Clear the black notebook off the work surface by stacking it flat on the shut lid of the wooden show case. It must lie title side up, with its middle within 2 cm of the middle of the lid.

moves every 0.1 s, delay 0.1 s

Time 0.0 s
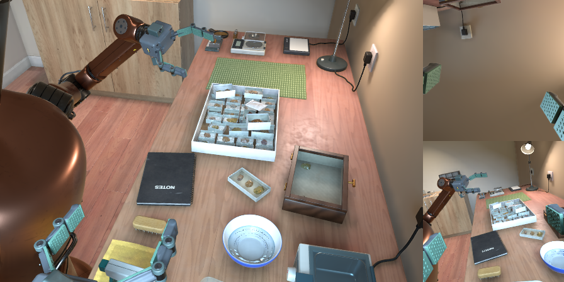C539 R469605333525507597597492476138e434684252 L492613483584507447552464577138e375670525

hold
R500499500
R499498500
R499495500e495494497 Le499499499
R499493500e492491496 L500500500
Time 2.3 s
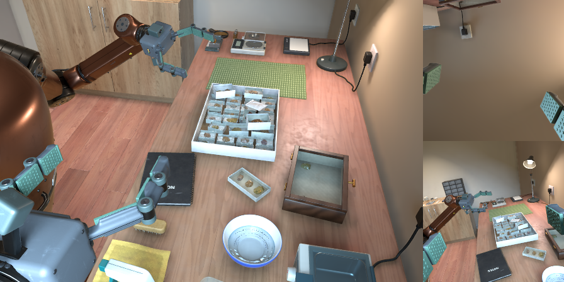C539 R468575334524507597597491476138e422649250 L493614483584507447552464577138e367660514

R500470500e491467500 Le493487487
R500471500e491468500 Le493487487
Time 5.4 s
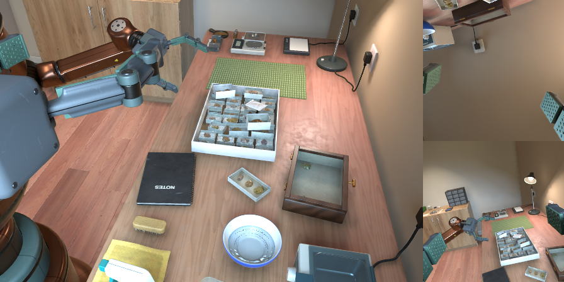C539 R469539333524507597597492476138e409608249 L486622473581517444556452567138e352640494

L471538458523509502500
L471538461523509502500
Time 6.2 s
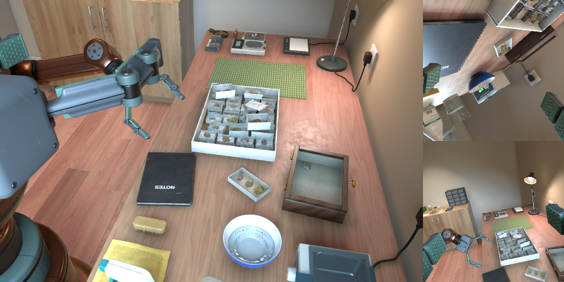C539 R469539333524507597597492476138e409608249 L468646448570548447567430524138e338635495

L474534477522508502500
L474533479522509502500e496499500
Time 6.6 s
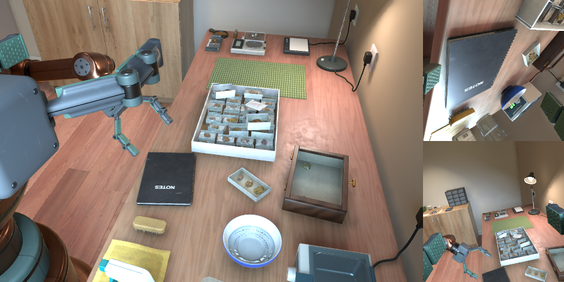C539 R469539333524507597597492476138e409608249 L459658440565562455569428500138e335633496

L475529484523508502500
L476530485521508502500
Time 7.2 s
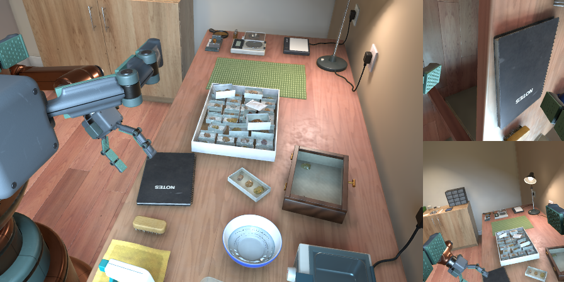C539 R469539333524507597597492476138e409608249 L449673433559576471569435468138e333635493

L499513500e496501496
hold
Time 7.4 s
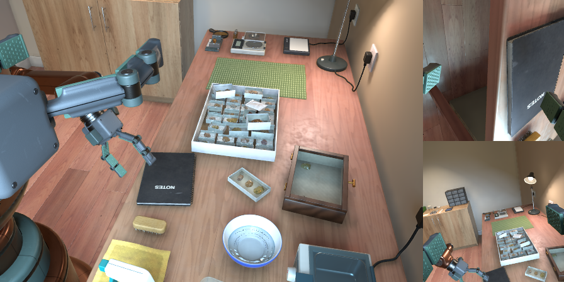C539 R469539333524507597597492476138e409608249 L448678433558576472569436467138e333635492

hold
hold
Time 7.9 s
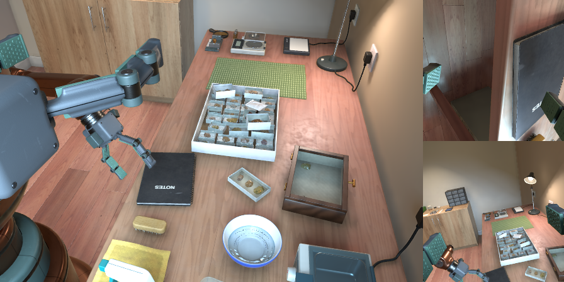C539 R469539333524507597597492476138e409608249 L448680433558577472569436467138e332635491

L500506500
L500507500
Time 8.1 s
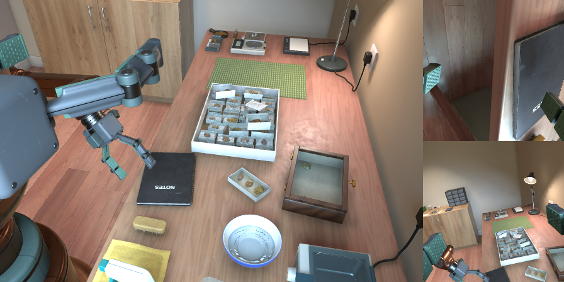C539 R469539333524507597597492476138e409608249 L448680433558577472569436467138e332635491

L500508500
L500507500
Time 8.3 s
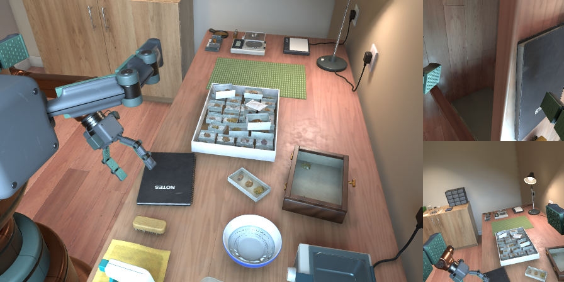C539 R469539333524507597597492476138e409608249 L448682433558577472569436466138e332635491

L500507500
L500507500
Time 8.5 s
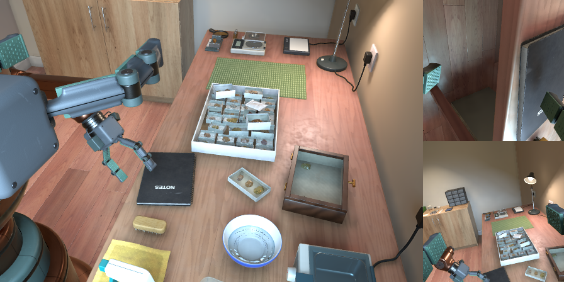C539 R469539333524507597597492476138e409608249 L448683433558577472569436466138e332635491

L499508500
L499508500
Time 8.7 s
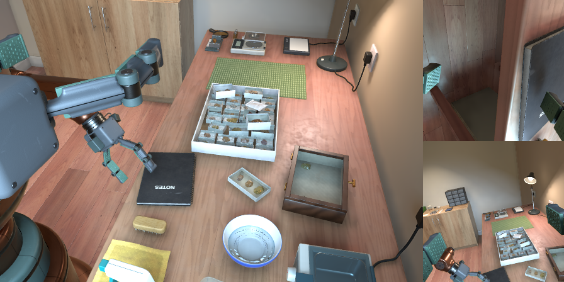C539 R469539333524507597597492476138e409608249 L448684433558577472569436466138e332635491

L499508500
L500507500
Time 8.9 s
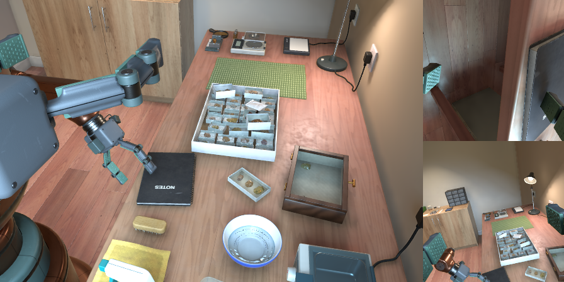C539 R469539333524507597597492476138e409608249 L448685433558577472569436467138e332635491

L500500500500500500500
hold
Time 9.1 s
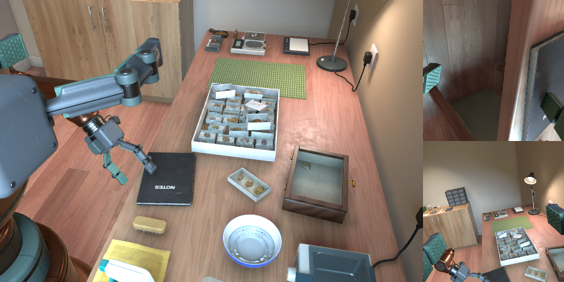C539 R468539333524507597597492476138e409607249 L448685433559576471568435467138e331635491

hold
hold
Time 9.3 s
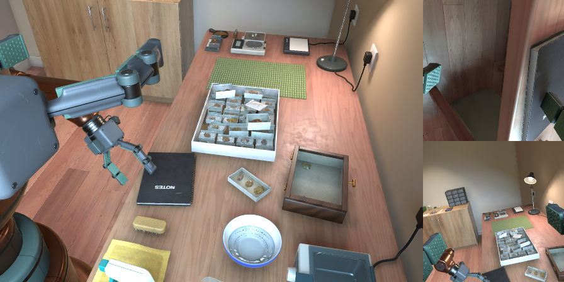C539 R469539333524507597597492476138e409608249 L448685433558576471568435467138e331635491

hold
hold
hold
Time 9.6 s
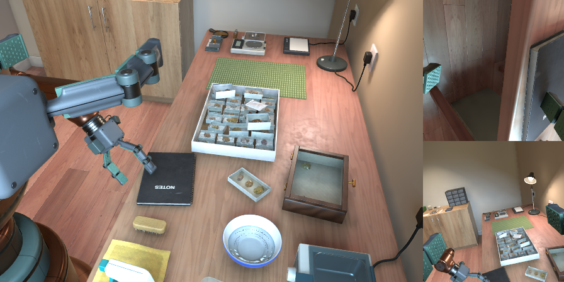C539 R469539333524507597597492476138e409608249 L448685433558576472569435467138e331635491

L500504501
L500507501
L498508501
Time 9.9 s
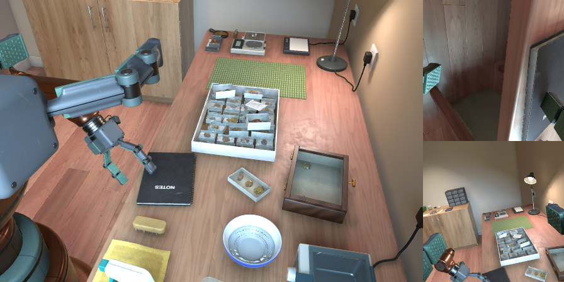C539 R468539333524507597597492476138e409608249 L448685433558576472568435467138e331635491

L495507502
L489507503
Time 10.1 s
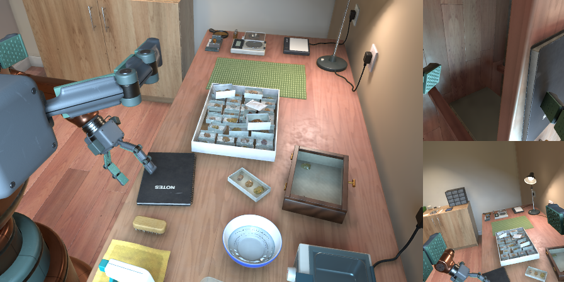C539 R468539333524507597597492476138e409607249 L448686433560575471567434467138e331635491

L484506504
L480506504
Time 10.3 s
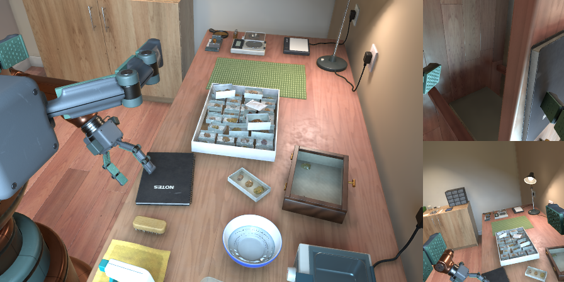C539 R469539333524507597597492476138e409608249 L447686433560575471567433467138e330634491

L479506504
L479506504
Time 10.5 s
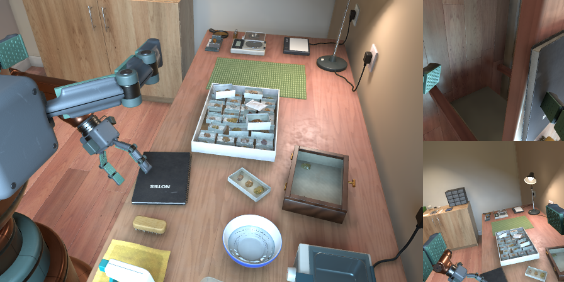C539 R468539333524507597597492476138e409608249 L444686433560575471567433468138e327632492

L479506504
L482506504
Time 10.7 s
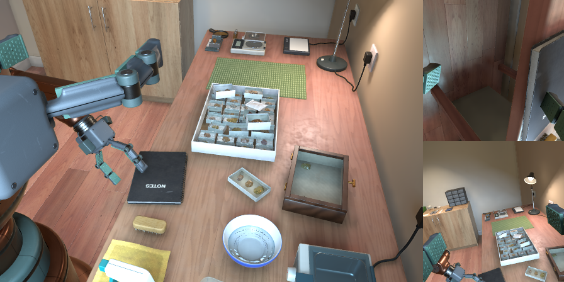C539 R468539333524507597597492476138e409608249 L441686434560575471567433468138e324630492

L485505504
L490498503
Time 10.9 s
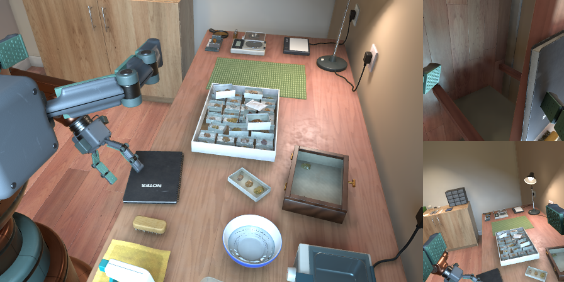C539 R468539333524507597597492476138e409608250 L439686434560575471567433468138e322628493

L493491503
L497484501
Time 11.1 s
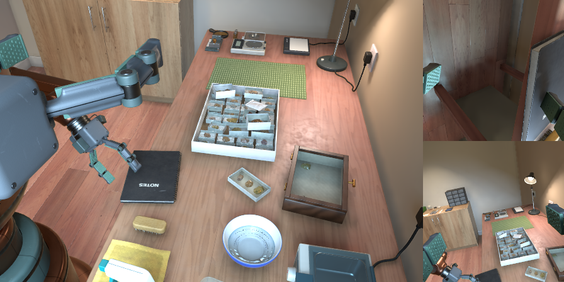C539 R468539333524507597597492476138e409608250 L437685435559575471568434467138e320627493

L499480500e501500500
L500484500e501501499
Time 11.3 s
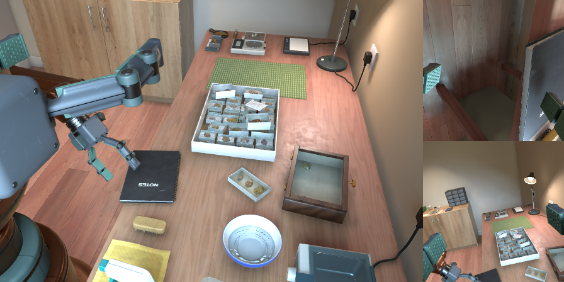C539 R469539333524507597597492476138e409608249 L437683435558576472569435467138e320627494

hold
hold
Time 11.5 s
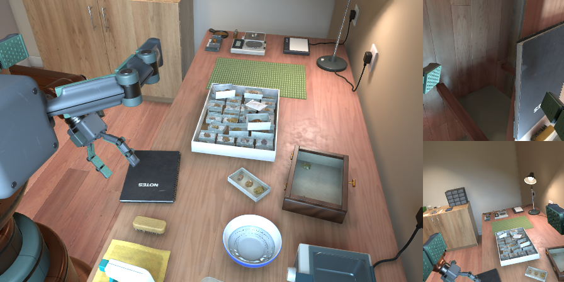C539 R468539333524507597597492476138e409608249 L436681435558576472569435467138e320627493

hold
hold
L500498502499500498460
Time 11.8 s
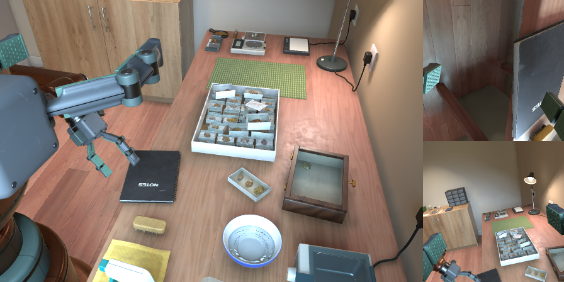C539 R468539333524507597597492476138e409608249 L437680435558576472569435467138e320627493

L500495504498500496460
L500491509496500491460
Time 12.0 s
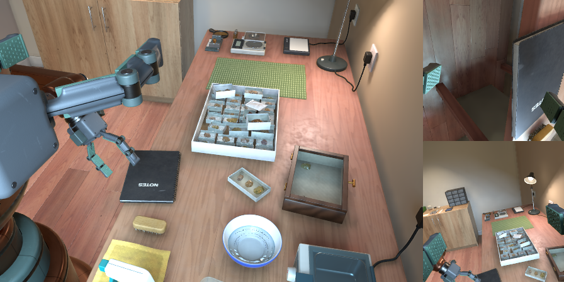C539 R469539333524507597597492476138e409608249 L437679435559576471568435467136e320627493

L500488513494501487460
L501487517492501483460
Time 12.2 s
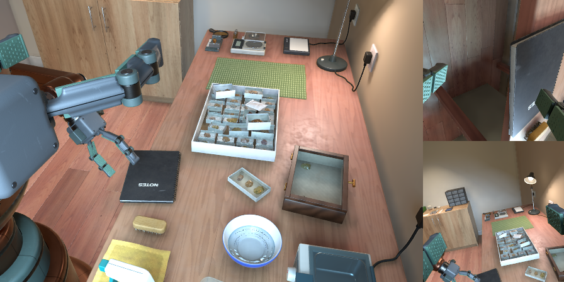C539 R469539333524507597597492476138e409608249 L437678436562572470565431468122e318624495

L501487519491500481460
L502490520490500480460
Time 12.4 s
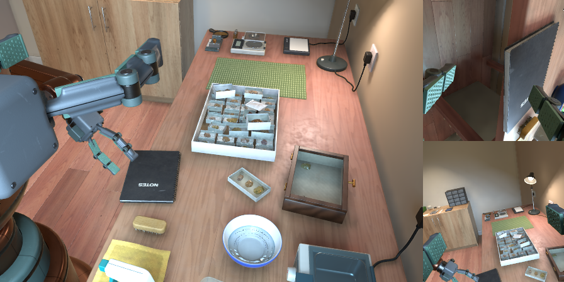C539 R468539333524507597597492476138e409608249 L437676439568565466558424471104e316618499

L501493521490499479460
L502496520490499479460
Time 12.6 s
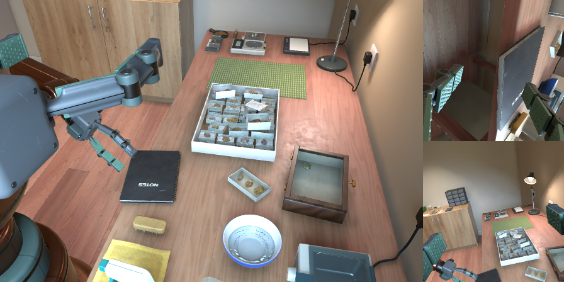C539 R468539333524507597597492476138e409608249 L437674442575555463549416476086e315611505

L503499518490499479500
L505500513490500479500
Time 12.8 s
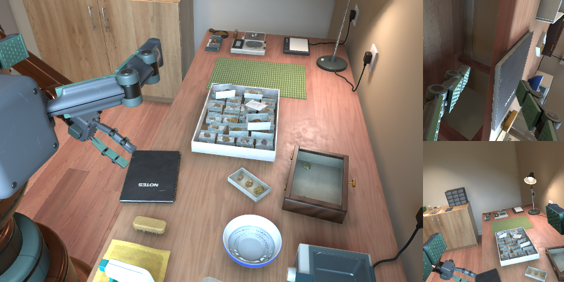C539 R469539333524507597597492476138e409608249 L438674446581544461539410481068e320604514

L505502508490500479500
L506502503490501480500
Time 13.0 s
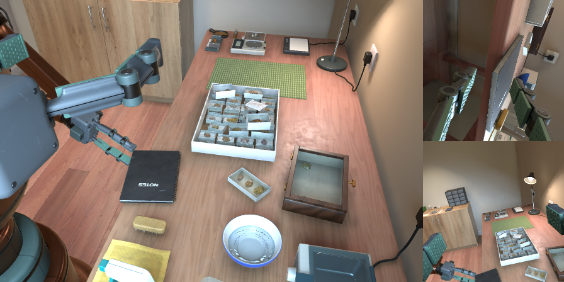C539 R469539333524507597597492476138e409608249 L438674448585532459529405486050e326601519

L506501499491501482500
L506500497493501486500
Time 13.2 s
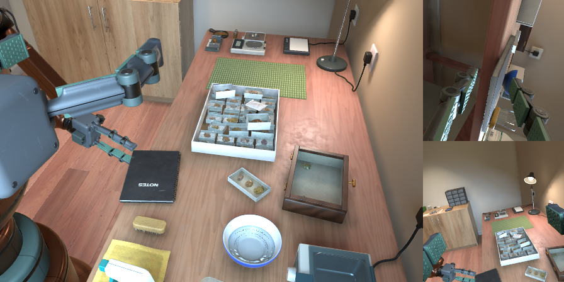C539 R469539333524507597597492476138e409608249 L439675448588523458520403490050e330603520

L504500497495500490500
hold
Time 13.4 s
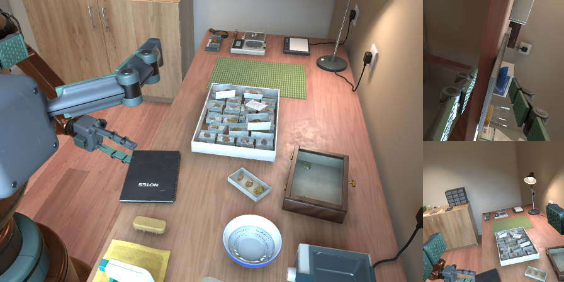C539 R469539333524507597597492476138e409607249 L440675448589511456509401495050e333607519

hold
hold
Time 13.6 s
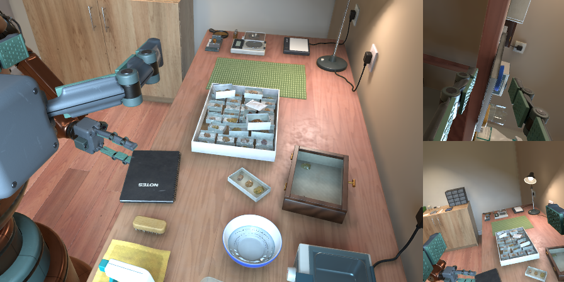C539 R468539333524507597597492476138e409607249 L441675448590507456506400497050e333609518

hold
L501500500500500500460
L500500500500500500460
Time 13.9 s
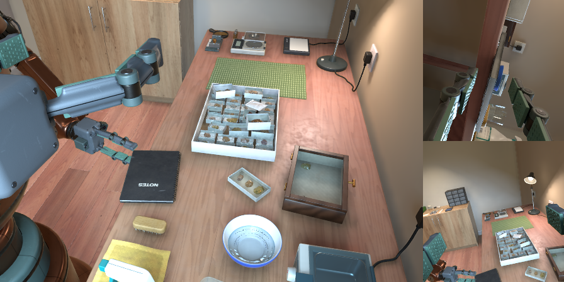C539 R469539333524507597597492476138e409607249 L441675448590507456506400497050e333609518

L500500500500500500460
L500500500500500500460
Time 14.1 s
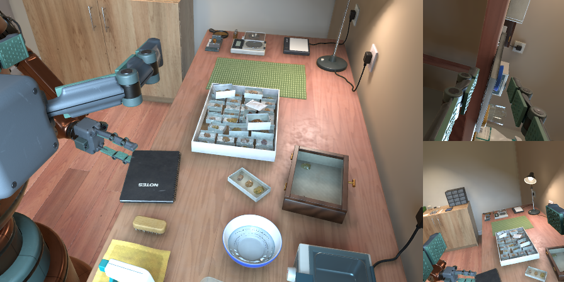C539 R468539333524507597597492476138e409608249 L441675448590507456506400497043e334609518

L500500500500500500465
hold
